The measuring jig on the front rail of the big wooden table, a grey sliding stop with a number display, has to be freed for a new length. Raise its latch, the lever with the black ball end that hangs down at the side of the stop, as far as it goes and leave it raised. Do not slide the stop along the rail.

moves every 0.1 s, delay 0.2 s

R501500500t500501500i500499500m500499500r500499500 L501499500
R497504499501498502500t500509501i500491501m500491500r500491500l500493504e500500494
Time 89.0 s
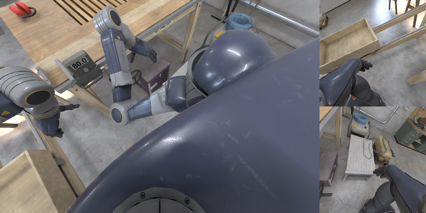C569 R476610361486599507594511532096t515488623i521606624m504606625r487607622l472604602e467598283 L405605280497594533565477572096t515512623i521394624m504394625r487393622l472396602e384530223

R490511497503496504500t500511501i500487501m500488500r500488500l500491505e501500484
R483519496506493507500t500515501i500486501m500488500r500488500l501491504e506506477 L501500499
R478524496508491509500t500512500i500489500m500488500r500488500l501490504e514515476
R476526496509490510500t500506501i500498500m500498500r500494500l500495502e520520478
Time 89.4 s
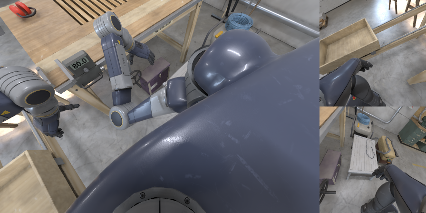C569 R473614360482598509592514536083t515497624i521595625m504597625r487597622l472597606e467599279 L405605280497595533565477572096t515512623i521394624m504394625r487393622l472396602e384530223

R475527496509490510500t501519499i500490500m500494500r500495500l500495502
R476526497509491510500t500505500i500499500m500499500
R476525497509491510500t501516499i500492500m500494500e531524489
R476525498509490510500t499492500i500503500m500498500
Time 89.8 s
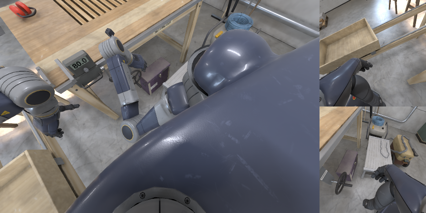C569 R461625359466592518583521552058t515513625i521585626m504589625r488588622l472590609e476607269 L405605280497595533565477572096t515512623i521394624m504394625r487393622l472396602e384530223

R477524499509490510500m500499500
R478523499510491510500
R478522500510491510500
R479521501510491509500
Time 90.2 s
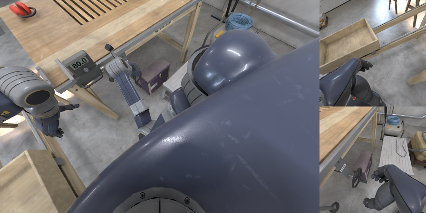C569 R449636359449583525571524566061t515510625i521586626m504586625r488587622l473588609e490617265 L405605280497595533565477572096t515512623i521394624m504394625r487393622l472396602e384530223

R480520502511492509500
R481518503512492509500
R482517503512492509500
R484515503511492508500
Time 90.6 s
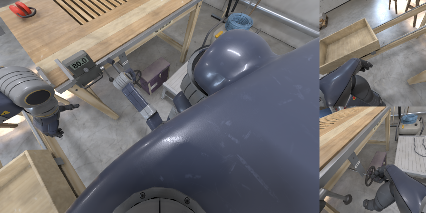C569 R439645360435570530558521579063t514508625i521586626m504586625r488587622l473588609e505624265 L405605280497594533565477572096t515512623i521394624m504394625r487393622l472396602e384530223

R487512503510493506500
R490508503508495505500
R494505502505497504500
R497503501503498502500
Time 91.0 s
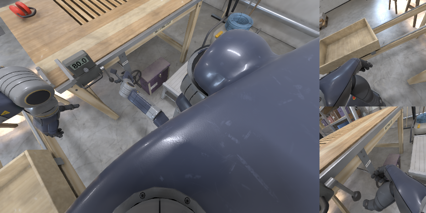C569 R431651362425557532547513587063t514508624i521586626m504586625r488587622l473588609e515627269 L404605280497595533565477572096t515512623i521394624m504394625r487393622l472396602e384530223

hold
hold
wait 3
R502499499
hold
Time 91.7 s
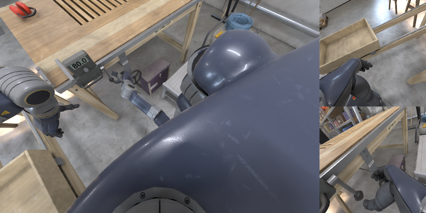C569 R430652363422554532544511589063t514508624i521586626m504586625r488587622l473588609e516627270 L405605280497595533565477572096t515512623i521394624m504394625r487393622l472396602e384530223

hold
R498500500t501501500m500499500l500501500
R486508502t501503500r500498500l500499500
R472517505t501510500i500496500m500497500r500495500l500495500
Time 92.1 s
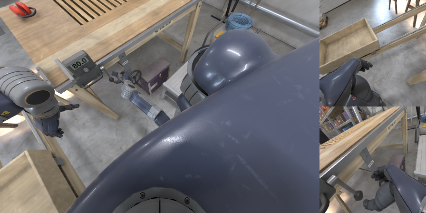C569 R430652362422554532544511589063t514508624i521586626m504586625r488587622l473589609e516627270 L404605280497595533565477572096t515512623i521394624m504394625r487393622l472396602e384530223

R465519507t500504500m500496500l500498500
R465518506t500504500i500493500m500492500r500493500l499497499
R472516506t500503500i500495500m500495500l499497498
R480513507501500501500t500508500i500492500m500492500r500492500
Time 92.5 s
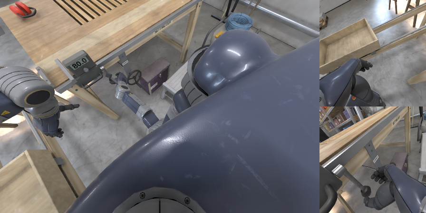C569 R417659365422554532544511589053t515514625i521583626m504583625r488583622l473582611e502623268 L405605280497594533565477572096t515512623i521394624m504394625r487393622l472396602e384530224

R488508505t500511500i500488500m500488500r500488500l500493499
R493504503t500511500i500487500m500488500r500488500l500489500
R497501501t500510500i500488500m500488500r500489500l500488500
R500500500t500504500m500494500r500494500l500494500
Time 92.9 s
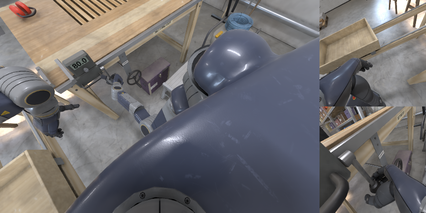C569 R409664368422553532544510589034t515523625i521571626m504571626r488571622l473576609e492619273 L405605280497594533565477572096t515512623i521394624m504394625r487393622l472396602e384530223

Rt499504500m500496500r500496500l500495500
R503499499499500500500t500505498i500496498m500498499
R507498495497500497500t501512497i500493498m500496499
R513495490494500494500t500501500i500501500m500499500e498496484
